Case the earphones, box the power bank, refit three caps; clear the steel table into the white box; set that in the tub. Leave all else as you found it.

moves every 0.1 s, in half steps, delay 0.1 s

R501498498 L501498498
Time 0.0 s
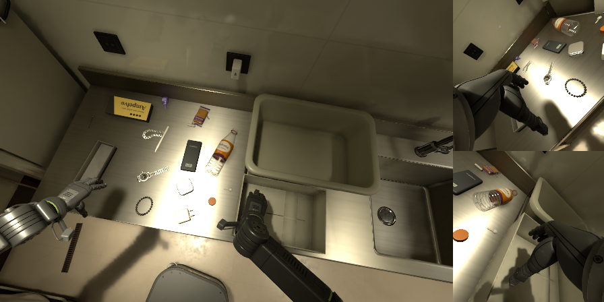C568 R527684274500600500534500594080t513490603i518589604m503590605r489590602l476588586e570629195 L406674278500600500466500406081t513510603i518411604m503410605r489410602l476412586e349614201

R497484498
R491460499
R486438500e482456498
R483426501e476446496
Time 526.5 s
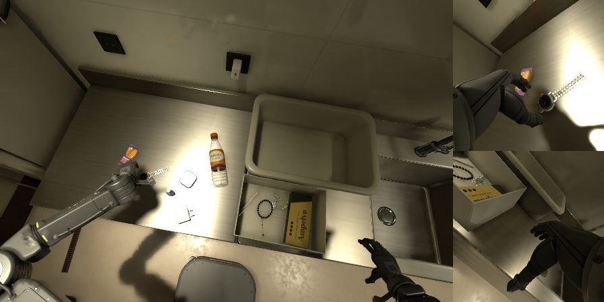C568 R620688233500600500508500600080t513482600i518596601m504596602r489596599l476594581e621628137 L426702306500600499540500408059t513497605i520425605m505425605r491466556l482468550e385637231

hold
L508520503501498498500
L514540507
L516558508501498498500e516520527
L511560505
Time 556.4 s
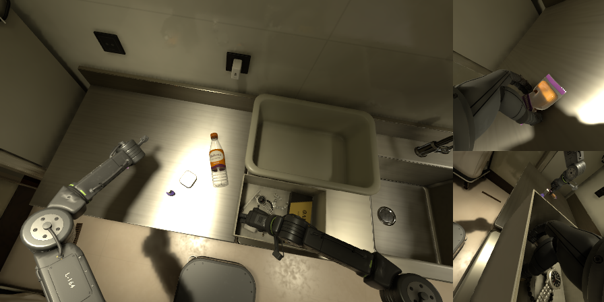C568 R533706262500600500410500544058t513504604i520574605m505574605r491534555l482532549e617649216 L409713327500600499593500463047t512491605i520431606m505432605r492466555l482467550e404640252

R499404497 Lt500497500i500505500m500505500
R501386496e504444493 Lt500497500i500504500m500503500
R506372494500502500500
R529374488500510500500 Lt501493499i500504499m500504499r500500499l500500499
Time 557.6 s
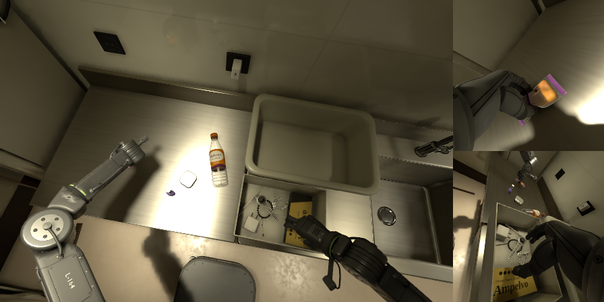C568 R567671252499600501436499577058t513504604i520574605m505574605r491534555l482532550e631639178 L409713327500600499593500463019t513477604i520445605m505446605r492466550l482467546e404640252

R639498450498552499500 Lt500499500m500502500r500500501
R638504448498552499500 Lr500500502l500500501
R635510445498552499500e479532380 Li500501500l500501501
R636514444498550499500e473534389 Lr500500502l500501501e505494503
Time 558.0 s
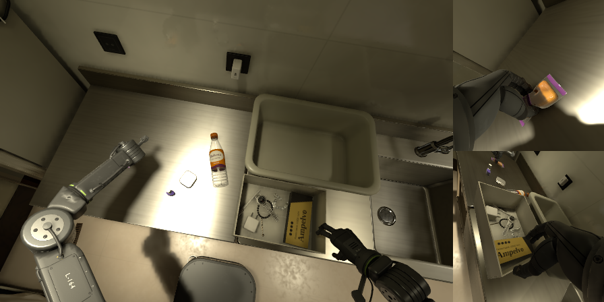C568 R589671244499600501460499592058t513504604i520574605m505574605r491534555l482532550e630644157 L409713327500600499593500463020t513479604i520446605m505446605r492465552l482467547e404641252

R633516444498550499500e470536401 Ll500500501
R620516450498546499500e470526418
R601514456499538497500e474518435 Ll501500501
R568510470499526497500e483510465
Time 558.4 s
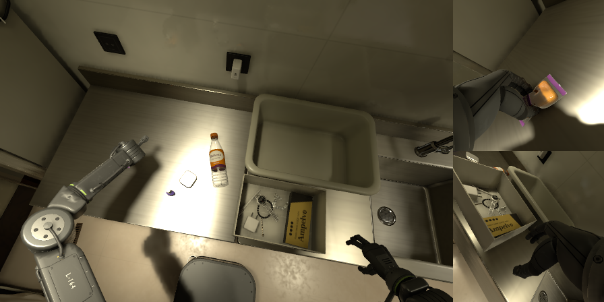C568 R606673237499600501482499598058t513504604i520574605m505574605r491534555l482532550e626648145 L409713327500600499593500463020t513479604i520445605m505446605r492466553l482467548e405640253

Lr500501501
hold
R505500496
hold
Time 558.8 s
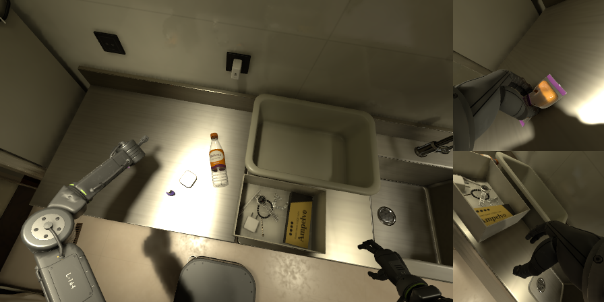C568 R613674235500600500491500600058t513504604i520574605m505574605r491534555l482532550e624649140 L409713327500600499593500463020t513479604i520445605m505446605r492466554l482467548e405640253

hold
hold
hold
R498498499
R497498498
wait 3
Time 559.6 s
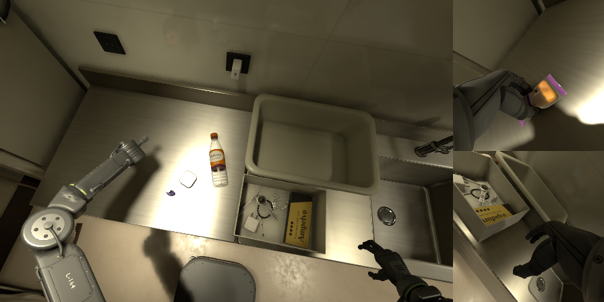C568 R613674235500600500491500600058t513504604i520574605m505574605r491534555l482532550e624649140 L409713327500600499593500463020t513479604i520445605m505446605r492466554l482467548e405640253

L504470498501504498500
L512440493501508498500
L537420484500518500500
L565416471500526500500
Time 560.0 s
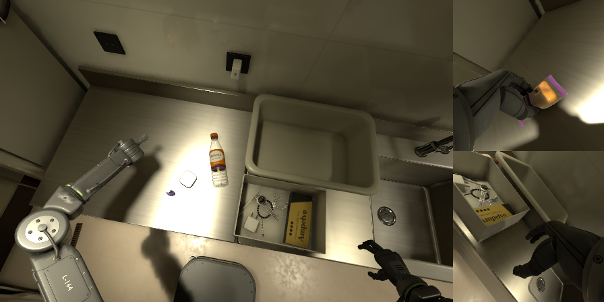C568 R613674235500600500491500600058t513504604i520574605m505574605r491534555l482532550e624649140 L411706326500600500591500459020t513479604i520445605m505446605r492466554l482467548e402637251

L589424460500534500500e484460480
L604434456500536500500e496454488
L611446451500538500500e506452494
L615454449500538500500e516452501
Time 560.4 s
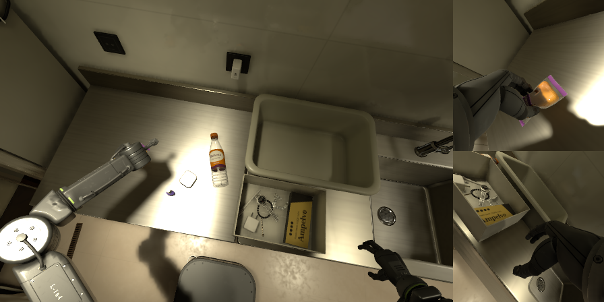C568 R613673235500600500491500600058t513504604i520574605m505574605r491534555l482532550e624649140 L424696321500600500583500445020t513479604i520445605m505446605r492466554l482467548e401632248

L618460449500538500500e521454504
L619464447498540499500e531450508
L621466448498540499500e541442510
L621470448498540499500e554432512
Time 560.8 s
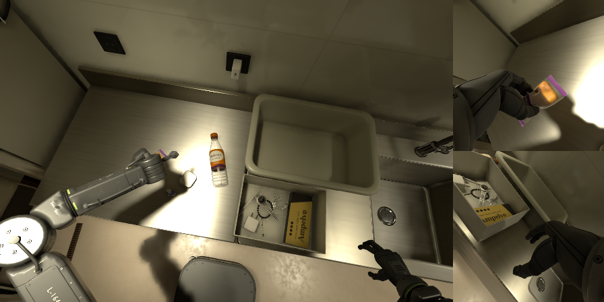C568 R613674235500600500491500600058t513504604i520574605m505574605r491534555l482532550e624649140 L443690313500600501570501428020t513479604i520445605m505446605r492466554l482467548e403624248

L621472448498538499500e558440514
L622474446498538499500e557452516
L620476445498538499500e559458515
L620478445500538500500e570452513
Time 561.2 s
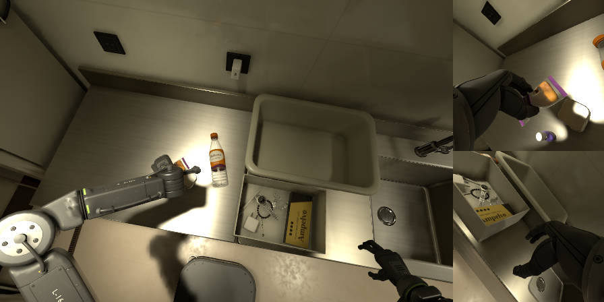C568 R613674235500600500491500600058t513504604i520574605m505574605r491534555l482532550e624649140 L465685304500600500550501414020t513479604i520445605m505446605r492466554l482467548e414613251

L620482445500538500500e575454514
R498498499 L621482448498538499500e575462514
L621484448498538499500e574474515
L621484448498540499500e572480514
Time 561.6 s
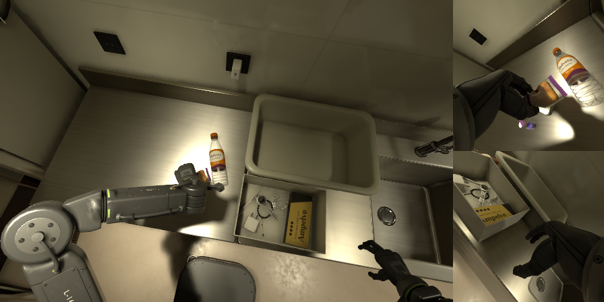C568 R613674235500600500491500600058t513504604i520574605m505574605r491534555l482532550e624649140 L483682297499600500534501406020t513479604i520445605m505446605r492466554l482467548e423607253

L621486448498540499500e577486515
L622488446498538499500e578490513
L622490446500538500500e582492511
L622492446501538498500e583496509
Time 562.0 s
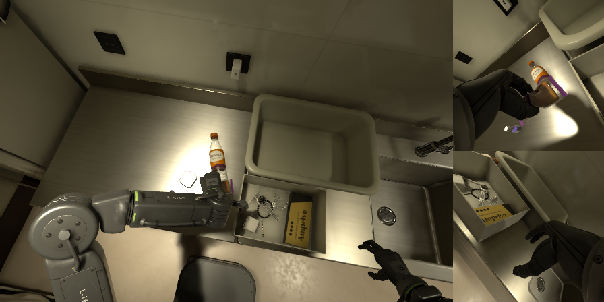C568 R613674235500600500491500600058t513504604i520574605m505574605r491534555l482532550e624649140 L505680288499600500510500400020t513479604i520445605m505446605r492466554l482467548e439604256

L622494446501538498500e584498508
L622496446499540497500e585502506
L620500445498540499500e586508504
L619502447498540499500e582520506
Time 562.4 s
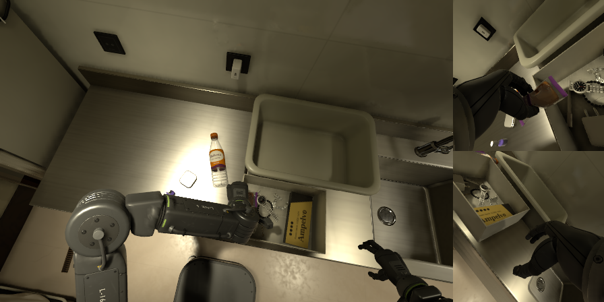C568 R613674235500600500491500600058t513504604i520574605m505574605r491534555l482532550e624649140 L525679280499600500488500401020t513479604i520445605m505446605r492466554l482467548e453604257

L621506448498538499500e585528506
L621508448499538497500e585530501
L621512448501538498500e588534498
L621516448501538498500e583556505
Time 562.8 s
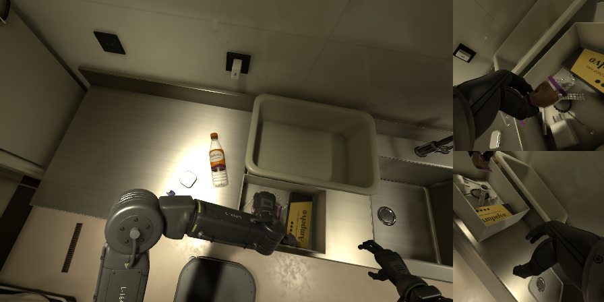C568 R613674235500600500491500600058t513504604i520574605m505574605r491534555l482532550e624649140 L545681272498600500467499405020t513479604i520445605m505446605r492466554l482467548e467608257

L618524449501538498500e578584513
L617534450499540497500e574614518
L609548455499538497500e569632515
L597564459499538497500e565640507
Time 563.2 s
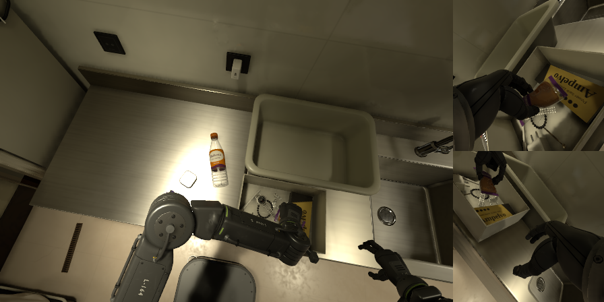C568 R613674235500600500491500600058t513504604i520574605m505574605r491534555l482532550e624649140 L564686264498600500448499415020t513479604i520445605m505446605r492466554l482467548e480623259

L571580468501532498500e549638502
Re500498500 L546590478501526498500e527632499
L522582488501516498500e507614500
L508566496e502594497
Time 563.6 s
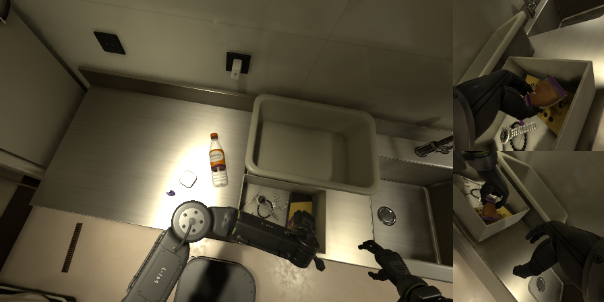C568 R613674235500600500491500600058t513504604i520574605m505574605r491534555l482532550e624649140 L574697260498600500436499423020t513479604i520445605m505446605r492466554l482467548e485639260

L500540500
hold
L498508499501500498500
L498502499
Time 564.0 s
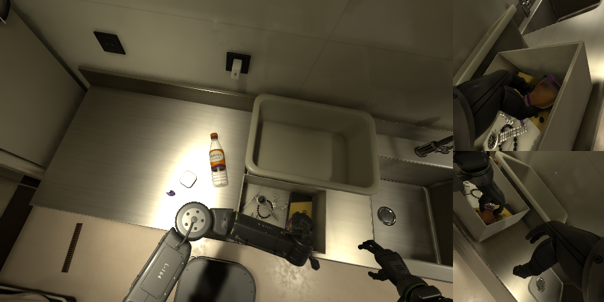C568 R613674235500600500491500600058t513504604i520574605m505574605r491534555l482532550e624649140 L575704260499600500434499425020t513479604i520445605m505446605r492466554l482467548e485651259

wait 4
Lt500501500i500498500m500498500l500500501
Lt499511502i500487502m500487502r500500501
Lt500522501i501475501m500475501l500500501
Lt500524500i501473500m500473500r500500501l500500501
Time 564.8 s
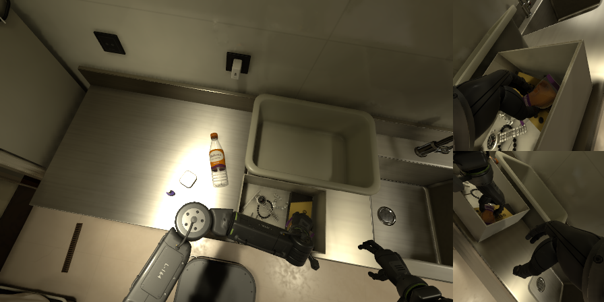C568 R613674235500600500491500600058t513504604i520574605m505574605r491534555l482532550e624649140 L575704260499600500434500425025t513481605i520443606m505443606r492466554l482467549e485651259

Lt500517498i499476497m500477497r500500501
L498500499i499490498m500483497
Lt500503499i499498499m500489497
Lm500500501
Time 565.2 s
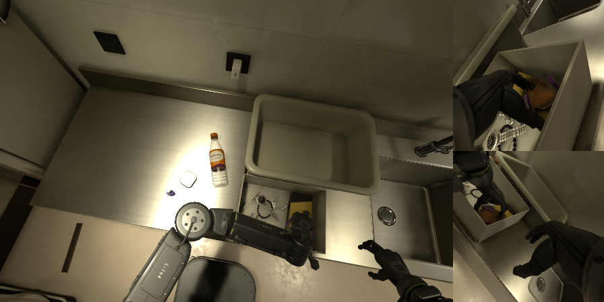C568 R613674235500600500491500600058t513504604i520574605m505574605r491534555l482532550e624649140 L575704260499600500434500425077t512504605i520414605m505414604r492466555l482467550e485651259

Li500502500m500505501
hold
hold
hold
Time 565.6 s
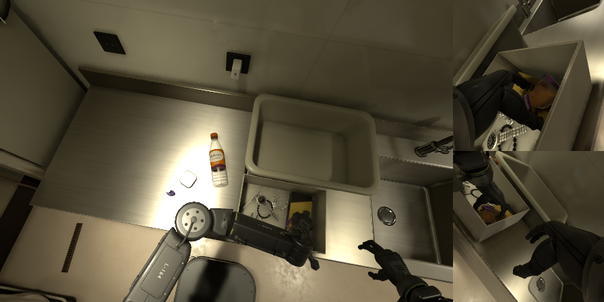C568 R613674235500600500491500600058t513504604i520574605m505574605r491534555l482532550e624649140 L575704260499600500434500425076t512505604i520417605m505415605r492466555l482467550e485651259

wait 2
L498496499
hold
L498482499
L497456498
L489426502e493458507
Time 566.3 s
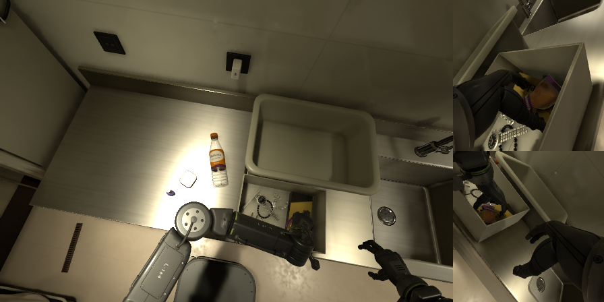C568 R613674235500600500491500600058t513504604i520574605m505574605r491534555l482532550e624649140 L575702260499600500434500425076t512505604i520417605m505416605r492466555l482467550e485650260

L476406508500498500500e478426512
L448404521e453418520
L415412535500496500500e420408526
L384430548500494500500e392398525
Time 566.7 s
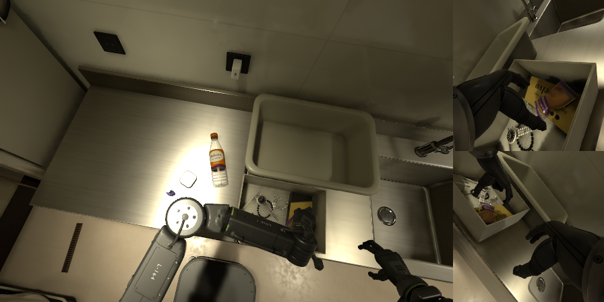C568 R613674235500600500491500600058t513504604i520574605m505574605r491534555l482532550e624650140 L570689262499600500435500424076t512505604i520417605m505416605r492466555l482467550e482641261

L366446557500494500500e372414523
L354462561499494502500e361444518
L350474564499494502500e351468511
L350482564499494502500
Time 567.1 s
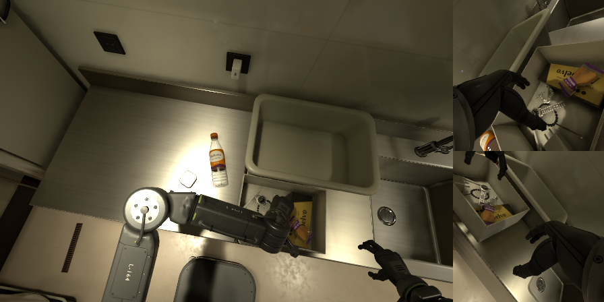C568 R613674235500600500491500600058t513504604i520574605m505574605r491534555l482532550e624649140 L547680272500600501437501422076t512505604i520417605m505416605r492466555l482467550e457627266

L347490564499492502500
L347496564
L347502564500494500500e355512473
L347508564500494500500
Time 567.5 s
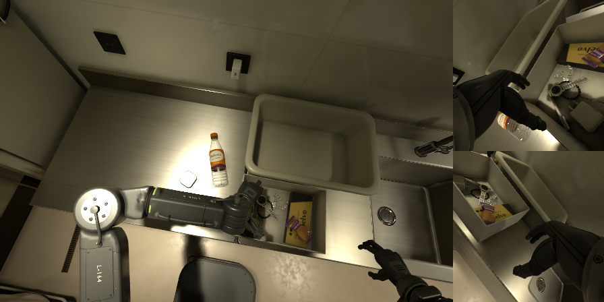C568 R613674235500600500491500600058t513504604i520574605m505574605r491534555l482532550e624650140 L523679283500600500440500420076t512505604i520417605m505416605r492466555l482467550e432628264

L350512564500492500500
L350518564
L351524562499494502500
L353532563499494502500
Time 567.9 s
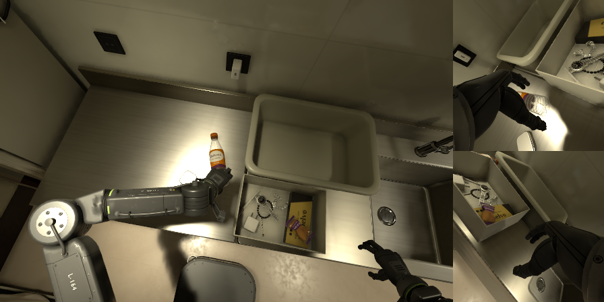C568 R613674235500600500491500600058t513504604i520574605m505574605r491534555l482532550e624649140 L499681293500600500443500418076t512505604i520417605m505416605r492466555l482467550e411632256

L354540561500492500500
L364552556
L380566550500494500500
L408576537
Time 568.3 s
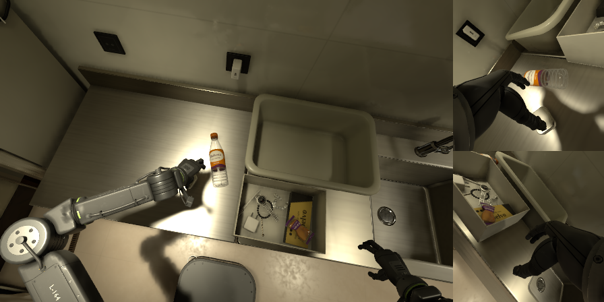C568 R613673235500600500491500600058t513504604i520574605m505574605r491534555l482532550e624649140 L477689303501600500445500416076t512505604i520417605m505416605r492466555l482467550e398638247

L441580523502496501500
L469566511
L487542501
L496520499500498500500
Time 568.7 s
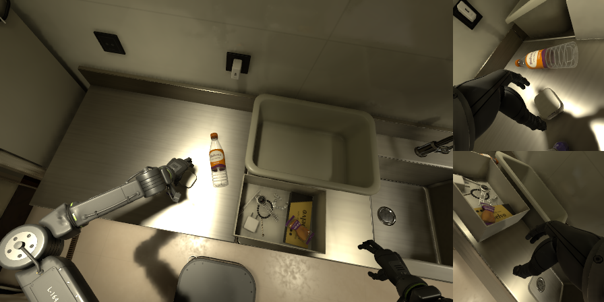C568 R613673235500600500491500600058t513504604i520574605m505574605r491534555l482532550e624649140 L470700306500600500447500415076t512505604i520417605m505416605r492466555l482467550e395642245

hold
hold
hold
hold
L511520495
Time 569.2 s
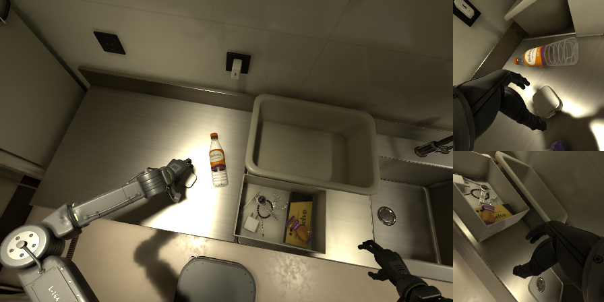C568 R613674235500600500491500600058t513504604i520574605m505574605r491534555l482532550e624649140 L469701306500600500447500415076t512505604i520417605m505416605r492466555l482467550e395644245

L521542490e516512515
L521560490499502502500e518518517
L514562493e516516515
L506546494e511516509
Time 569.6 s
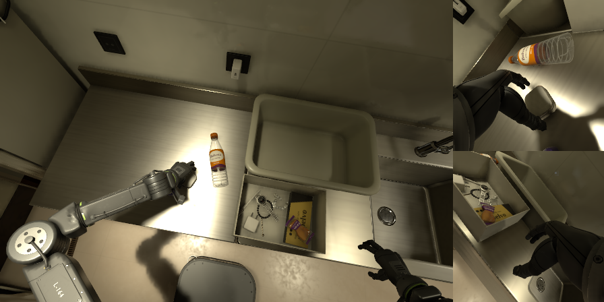C568 R613673235500600500491500600058t513504604i520574605m505574605r491534555l482532550e624649140 L472708305500600500447500415076t512505604i520417605m505416605r492466555l482467550e397645246

L501526496e503512502
Re501500498 Le502502501
hold
hold
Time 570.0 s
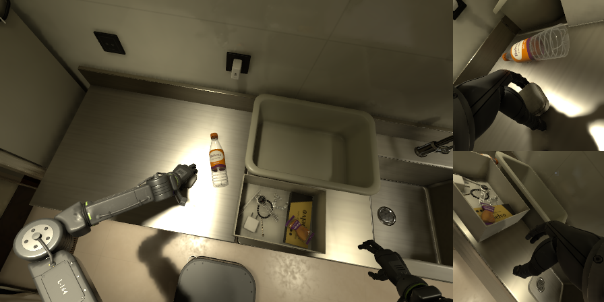C568 R613674235500600500491500600058t513504604i520574605m505574605r491534555l482532550e624649140 L473712305500600500447499415076t512505604i520417605m505416605r492466555l482467550e398647248

hold
hold
Lt500497500i500504500m500504500
Lt500494500i500506500m500506500
Li500506500m500506500
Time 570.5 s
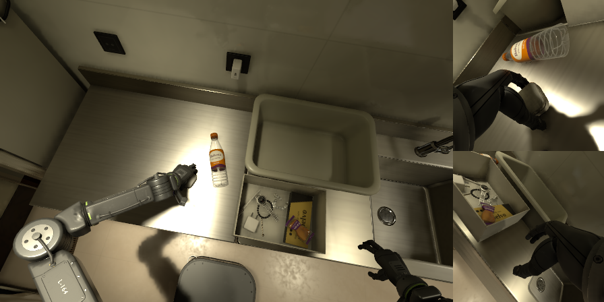C568 R613674235500600500491500600058t513504604i520574605m505574605r491534555l482532550e624649140 L473712305499600499447499415073t513503604i520419605m505418605r492466555l482467550e398647248

Lt500495500i500506500m500506501
Lt500495500i500506500m500506501
Lt500495500i500506500m500505500
Lt500495500i500506500m500505500
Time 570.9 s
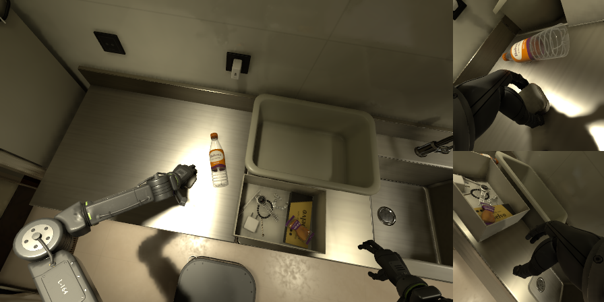C568 R613674235500600500491500600058t513504604i520574605m505574605r491534555l482532550e624649140 L473712305499600499447499415059t513497604i520426605m505425605r492466555l482467550e398647248

Lt500500501i500501500m500505500
Lt500494500i500503500m500502500
Lt501484499i500507500m500504499r500500498l500500498
Lt501476498i499511500m500508499
Lt501477498i499512500m500510499r500500497l501500498
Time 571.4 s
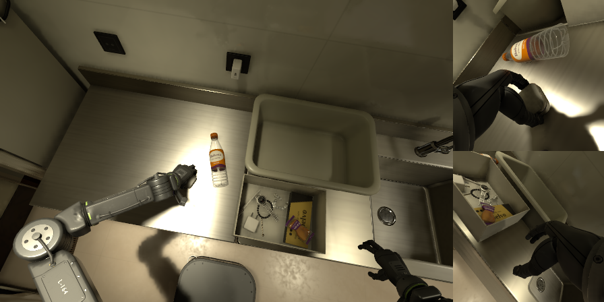C568 R613674235500600500491500600058t513504604i520574605m505574605r491534555l482532550e624649140 L473712305499600499447499415055t512495604i520427605m505427605r492466554l482467548e398647248

Lt501477497i499514499m500512498l501500498
Lr500500498
Li499513499r500500498l500500498
Lm499511498r500500498l500500498
hold
Lt502477498r500500498l500500498
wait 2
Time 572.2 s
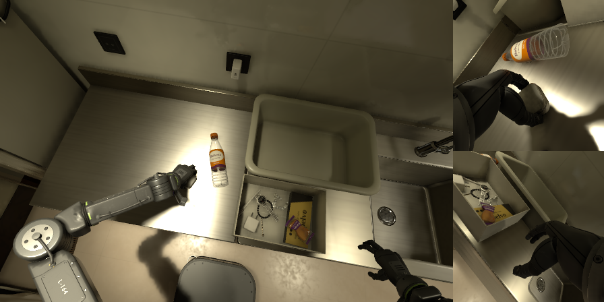C568 R613674235500600500491500600058t513504604i520574605m505574605r491534555l482532550e624649140 L473712305500600499447499415055t512495604i520428605m505428605r492467549l482467544e398647248

Lr500499499l500499499
L500482500
L500452500
L513420492
L535394480500502500500r499499499l500499499
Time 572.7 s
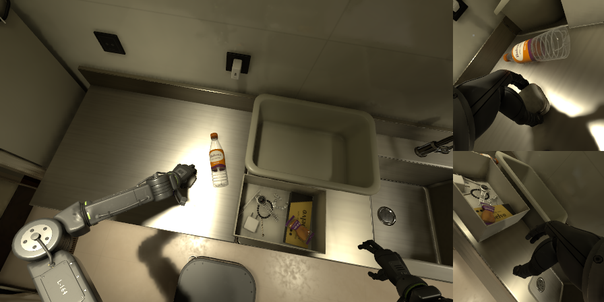C568 R613674235500600500491500600058t513504604i520574605m505574605r491534555l482532550e624649140 L473709305500600500447499415055t512495605i520428605m505428605r492466548l482466543e398645247

L565388464500506500500
L594396449500508500500
L616410438500508500500e559456544
L629426432500508500500r500499499e580454553
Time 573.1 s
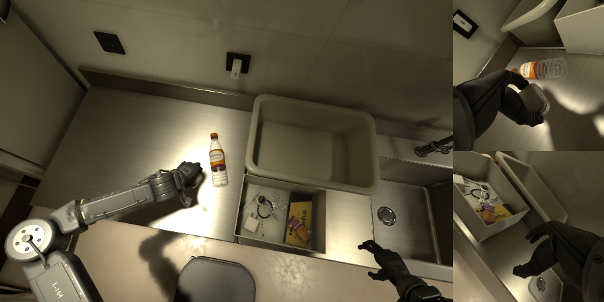C568 R613673235500600500491500600058t513504604i520574605m505574605r491534555l482532550e624649140 L481694301500600500445500417055t512495605i520428605m505428605r491465548l482465543e400640249

L635440426500508500500e595458556
L640452423500508500500e609462556
L643462422500506500500e623466553
L646474421500506500500e634472548
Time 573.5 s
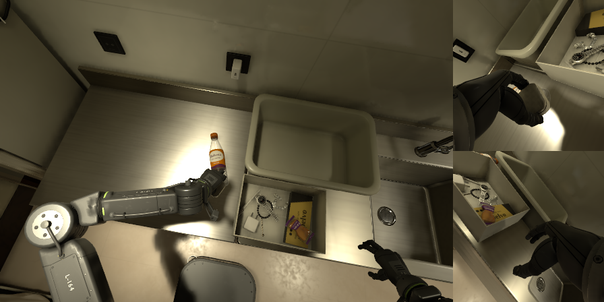C568 R613674235500600500491500600058t513504604i520574605m505574605r491534555l482532550e624649140 L506682288499600500441499419055t512495605i520428605m505428605r491464547l482465542e419632260

L646484421500508500500e642478539
L647496420500508500500e650474527
L644514420499508497500e654472513
L640534423499508497500e653488505
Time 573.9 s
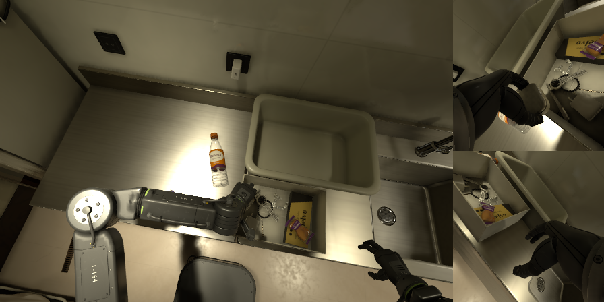C568 R613674235500600500491500600058t513504604i520574605m505574605r491534555l482532550e624649140 L530680276498600500438499422055t512495605i520428605m505428605r491464547l482465542e443627266

L626562430501508498500
L604592442501508498500
L574612458
L541618474499504497500
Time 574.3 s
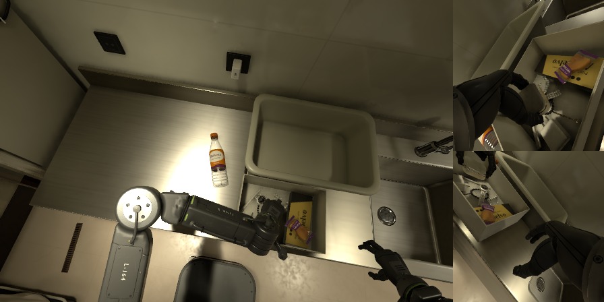C568 R613674235500600500491500600058t513504604i520574605m505574605r491534555l482532550e624649140 L550690266498600500435499424055t512495605i520428605m505428605r491464547l482465542e464632266

L518606488
L503582495
L497554498
L497528498
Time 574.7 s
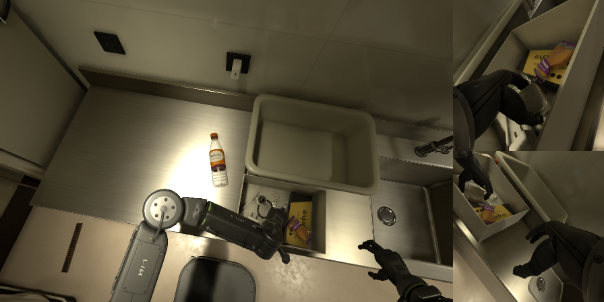C568 R613674235500600500491500600058t513504604i520574605m505574605r491534555l482532550e624649140 L554707263499600499434499425055t512495605i520428605m505428605r491464547l482465542e468642266

hold
L498504499
hold
hold
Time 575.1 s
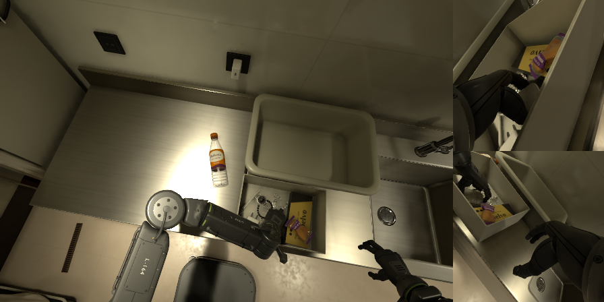C568 R613674235500600500491500600058t513504604i520574605m505574605r491534555l482532550e624649140 L554709263499600500434499425055t512495605i520428605m505428605r491464547l482465542e468643266

hold
Lt501488500i499506500m500505500
Lt500499500i500499500m500500501
Lt500501500m500499500
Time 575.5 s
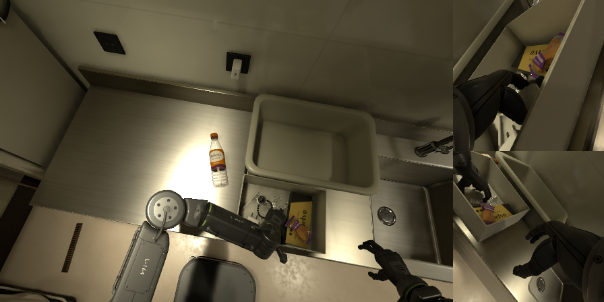C568 R613674235500600500491500600058t513504604i520574605m505574605r491534555l482532550e624649140 L554709263499600500434499425056t513496605i520428605m505428605r491464547l482465542e468643266

Lt500501500i500498500m500498500
Lt500502500i500498500m500498499
Lt500502500i500497500m500497500
Lt500506500i500492500m500493500r500500502l500501503
